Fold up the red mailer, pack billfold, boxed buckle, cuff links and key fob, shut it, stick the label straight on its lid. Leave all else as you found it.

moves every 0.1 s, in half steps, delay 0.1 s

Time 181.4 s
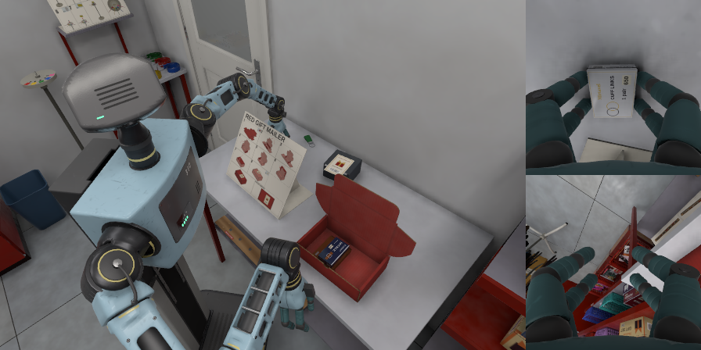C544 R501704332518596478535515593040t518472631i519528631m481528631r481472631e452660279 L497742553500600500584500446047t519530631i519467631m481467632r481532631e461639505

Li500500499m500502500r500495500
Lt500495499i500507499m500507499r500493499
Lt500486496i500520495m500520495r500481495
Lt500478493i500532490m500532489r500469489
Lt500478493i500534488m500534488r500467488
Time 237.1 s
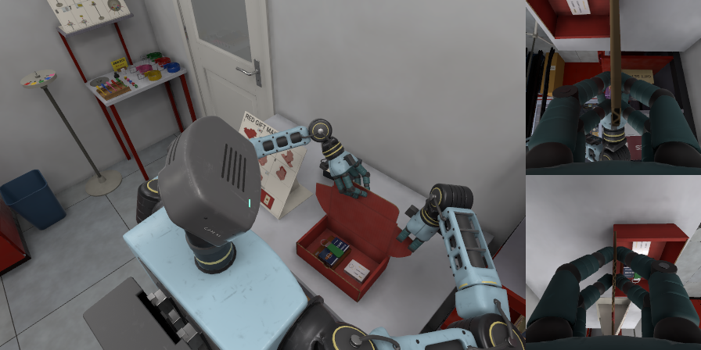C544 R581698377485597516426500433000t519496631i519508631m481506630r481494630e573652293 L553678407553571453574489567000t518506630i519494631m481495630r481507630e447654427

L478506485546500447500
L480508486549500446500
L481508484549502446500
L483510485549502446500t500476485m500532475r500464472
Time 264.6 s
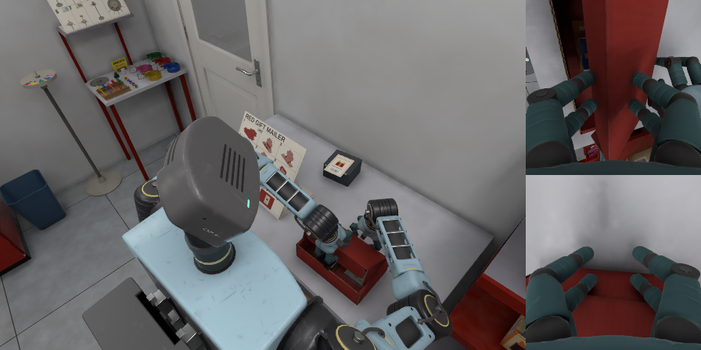C544 R564729404502596528566520428042t519471631i519529631m481529630r481471631e557668312 L533711384529592525569462562038t518527630i519473631m481473630r481527630e463645422

Li500502500m500501500r500498500
L496510498503500499500t500501500i500501500m500501500r500499500
L492528494509498491500i500500499m500499500r500499500
L484540488509498491500i500499500r500500501
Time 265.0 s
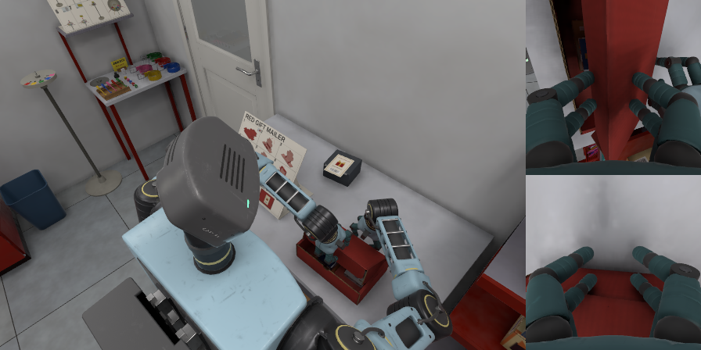C544 R564729404502596528566520428042t519471631i519529631m481529631r481471631e557668312 L533713384530591527568460561041t518528630i519471631m481471631r481528630e463645422

L476540481503498499500i500501500m500501500r500499500
L473532478489498513500t500497500i500507499m500507499r500495499
L475524479478500527500t500495499i500510498m500510498r500491498
L479518483469500536500
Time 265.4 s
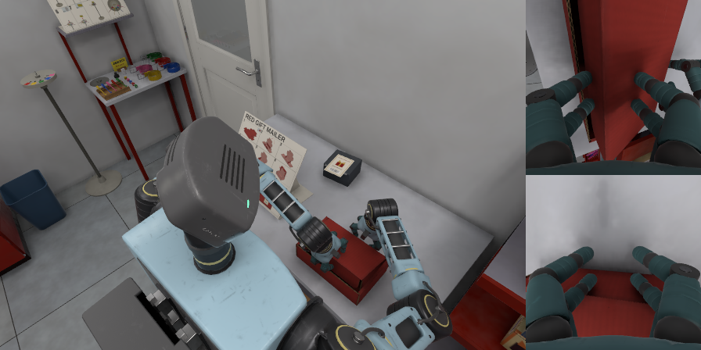C544 R564729404502596528566520428042t519471631i519529631m481529631r481471631e557668312 L529718381527593524569464563042t518529631i519472631m481471631r481529631e463649421

L484514488466500539500t500494499i500506499m500507499
L489516490463500540500t500497500
L495520493463500540500t500497500i500504499m500504499r500494499
L495518496468500533500t500505502i500493502m500493502r500506502
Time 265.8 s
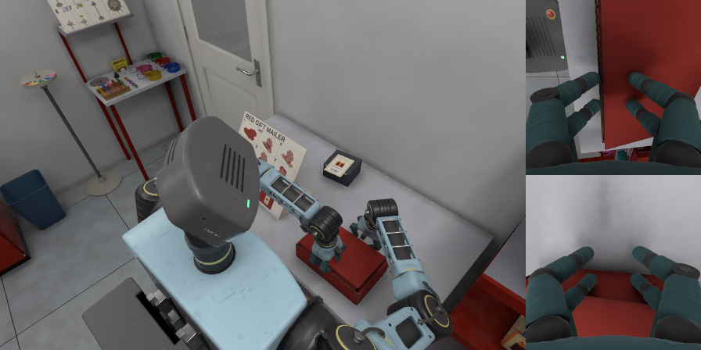C544 R564729404502596528566520428042t519471631i519529631m481529631r481471631e557668312 L527721379505600505574493567030t518524630i519478629m481478630r481522629e463650420

L497512496479500521500t500506501r500509502
Lt501506502r500508502
L498502499t501505501i500497500m500497500
hold
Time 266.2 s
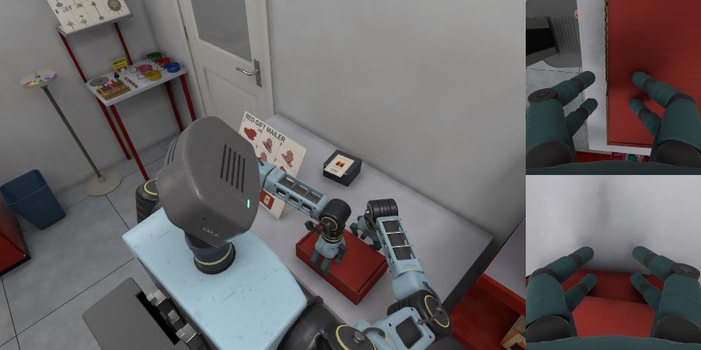C544 R564729404502596528566520428042t519471631i519529631m481529631r481471631e557668312 L526723378496600495574507567041t519529631i519471631m481471631r481529631e464652419

L498500499
Lt500503500
Lr500500499
hold
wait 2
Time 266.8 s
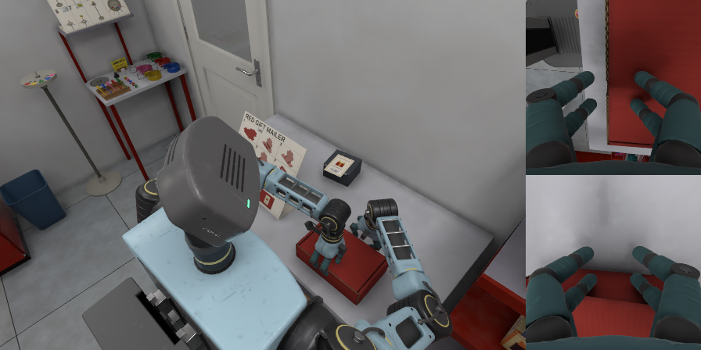C544 R564729404502596528566520428042t519471631i519529631m481529631r481471631e557668312 L526723378496600495574506567044t519531631i519471631m481471631r481529630e464652419

Lt499500500
R499498497500502500500 L499500502499500502500
Lt499499500
Lt500499500
Lt500499500
hold
Lt500499500
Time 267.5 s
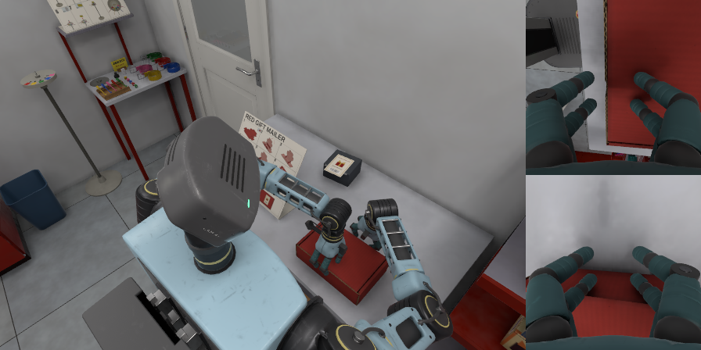C544 R564729403502596528565520427042t519471631i519529631m481529631r481471631e557668312 L526723378495600495574507567042t519529631i519471631m481471631r481529630e464652419

hold
Lt501498500
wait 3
R505466504t500505500i500495500m500495500r500505500 L496474498500502500500t500497500i500504500m500504500r500497500
R512432508 L496450498500508500500t500489497i500516496m500516496r500485497
R517402506502506501500t500505500i500495500m500495500r500505500 L496438498501524498500t500481494i500529490m500529490r500472491
R521398494505514503500i500498500r500502500 L496448498501542498500t500501501i500498501m500498501r500501501
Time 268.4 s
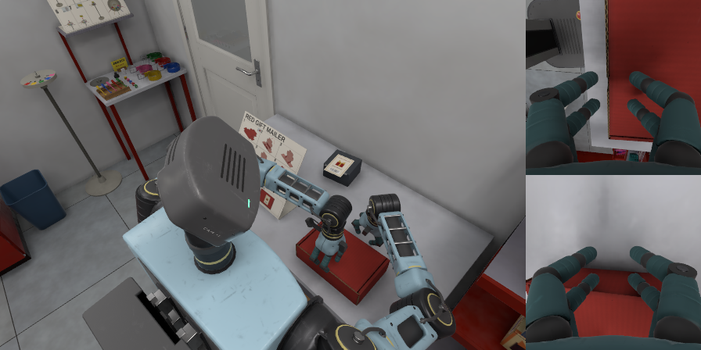C544 R566721405502596529565520427033t519476631i519525631m481525631r481475631e559665312 L526717378495600495577507564018t519518628i519485628m481485628r481517628e464649420

R518416467510528507500t500507498i500489497m500488497r500512497 L496462500501552498500
R516440441517540511500t500503500i500497500m500497500r500503500 L496470498499558497500i500484505
R513464419521550512500t500509498i500487496m500487496r500513496 L496476498499558497500
R512476412522554513500t500499501i500502501m500503501r500497501 L497480496499560497500m500497500
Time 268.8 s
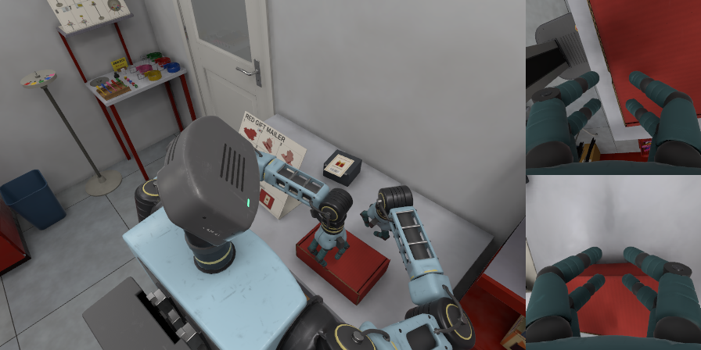C544 R569709397504593536548530418020t519481630i519518630m481518630r481482630e565665301 L526711378495600497593505536034t519525631i519475631m481475631r481525631e464646421

R511482410522556513500 L495482497501558498500r500501500
R508486410521556512500i500506502m500506502 L495484497501558498500
R508486410521556512500e494514393 L496484500499558497500
R505486411520556514500 L496486500499558497500
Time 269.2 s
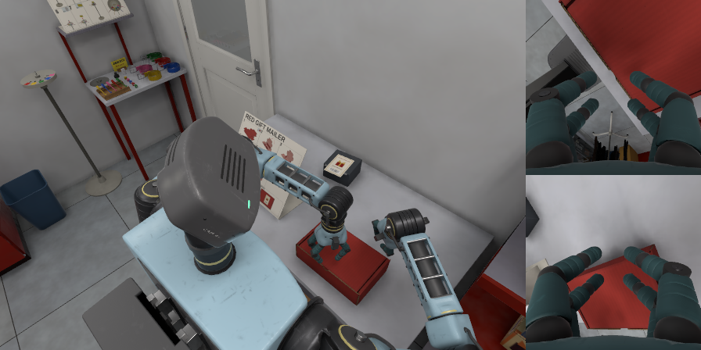C544 R571706383511588546518543412025t519479631i519520631m481520631r481479631e566668282 L525708378496600498600504503036t519526632i519474631m481474631r481526631e465643421

R507486412522556515500 L496486500500558496500
R507486412522556513500 L494486499500558496500
R508488410521556512500 L494486499500560496500
R508486410521556512500 L494486499499560497500
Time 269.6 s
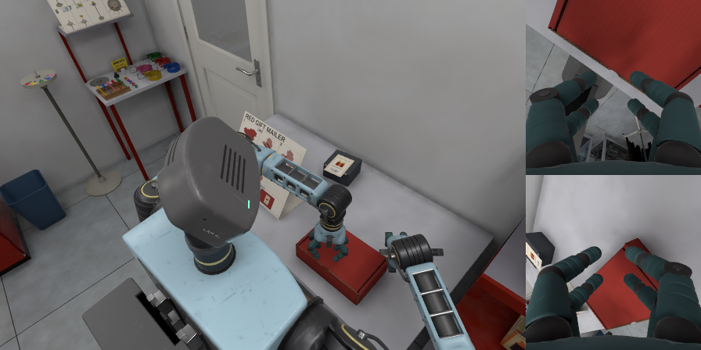C544 R573703368520583552486555418025t519479631i519521631m481521631r481479631e564667264 L525706378498600499595502469036t519526632i519474631m481474631r481526631e464641422

R507486412521556512500 L494486499501558498500
R507486412522556513500 L496486500501558498500
R507486412522556513500 L496486500501558498500
R505486418521554512500 L496486500499556497500
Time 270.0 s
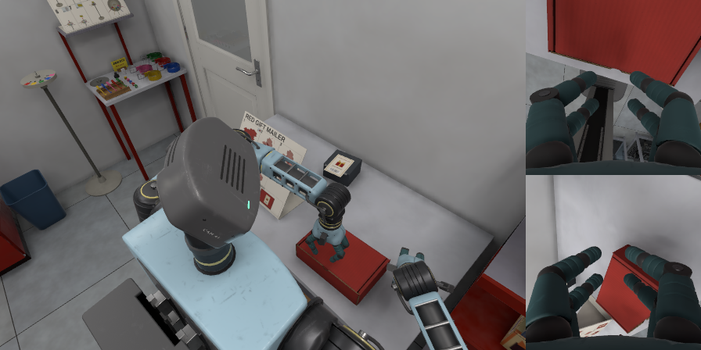C544 R575701353532578554457562435025t519479631i519521631m481521631r481479631e561658247 L525704378499600500579501439036t519526632i519474631m481474631r481526631e464639423

R501488443514538509500 L494490499499540497500
R499494470 L496494500
hold
hold
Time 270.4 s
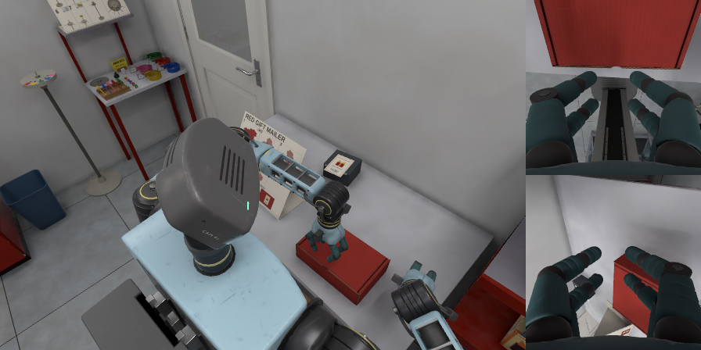C544 R575699346537576553444564447025t519479631i519521631m481521631r481479631e560650241 L524703378500600500567500426036t519526632i519474631m481474631r481526631e463639423

hold
hold
B500502500
B501509501
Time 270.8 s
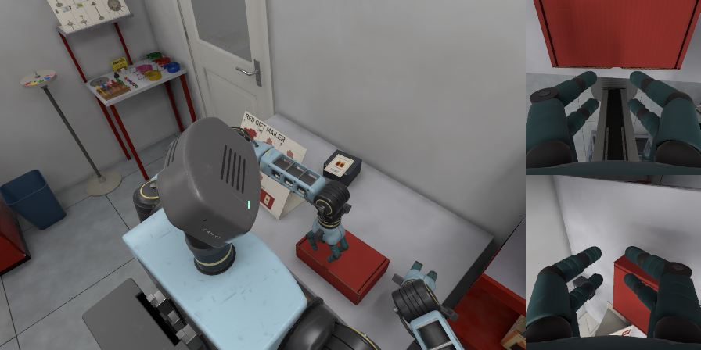C544 R576700346537576553444564447025t519479631i519521631m481521631r481479631e560650241 L524703378500600500567500426036t519526632i519474631m481474631r481526631e463639423

B502519503
B504530504
B505539506
B506548507
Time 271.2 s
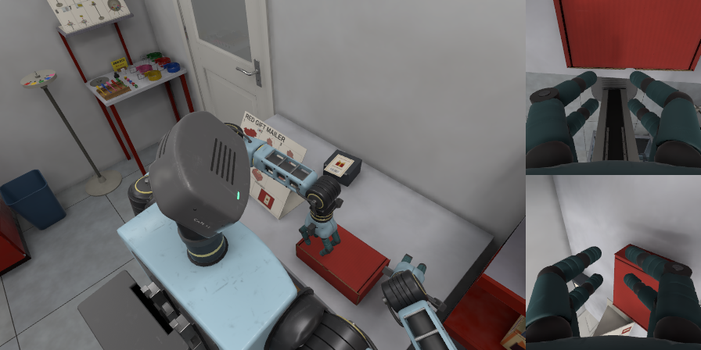C544 R568700356537576553445564447025t519479631i519521631m481521631r481479631e554651252 L517703387500600500568500427036t519526632i519474631m481474631r481526631e455639433

B507555508
B507561508
B508565509
B508569510
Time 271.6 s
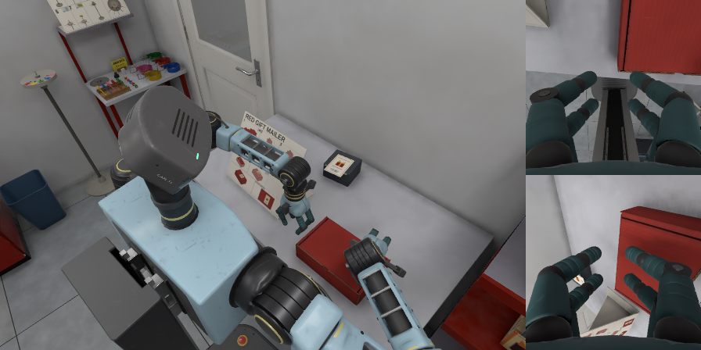C544 R552700379535576554446564445025t519479631i519521631m481521631r481479631e540650273 L500703408500600500570500428036t519526632i519474631m481474631r481526631e437639452

B508571510
B508571510
B508569509
B508566509
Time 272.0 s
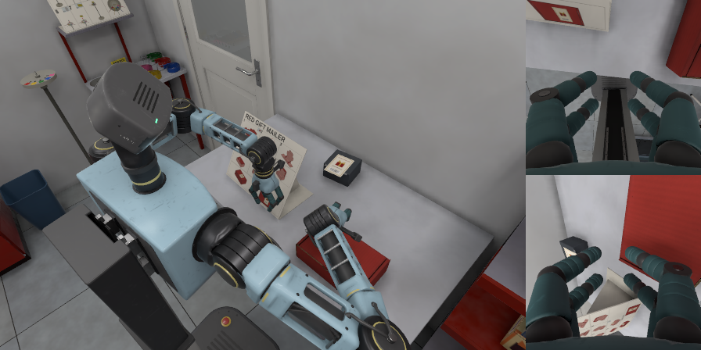C544 R531699405534576555448564443025t519479631i519521631m481521631r481479631e523650299 L478703433500600500572500430036t519526632i519474631m481474631r481526631e415639475

B507561509
B507555508
B506547507
B505539505
